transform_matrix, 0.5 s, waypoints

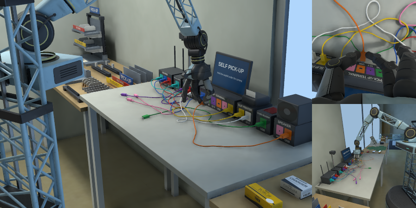R 688 -340 78, 2 -11 -99, 33 94 -9, 11, tips 0 -21 175, 30 94 176, 0 14 177, -30 95 176. Base. Camera -931 -1194 705, 78 53 -33, 55 -83 -4
matrix: -0.943 0.332 0.023 0.688 0.328 0.939 -0.105 -0.340 -0.056 -0.092 -0.994 0.078; gripper: 0.011; thumb: 0.000 -0.021 0.175; index: 0.030 0.094 0.176; middle: 0.000 0.014 0.177; ring: -0.030 0.095 0.176
base: 0.000 0.000 0.000

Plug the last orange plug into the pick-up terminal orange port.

matrix: -0.939 0.344 0.026 0.719 0.339 0.934 -0.114 -0.357 -0.063 -0.098 -0.993 0.057; gripper: 0.000; thumb: 0.000 -0.007 0.169; middle: 0.000 -0.004 0.169
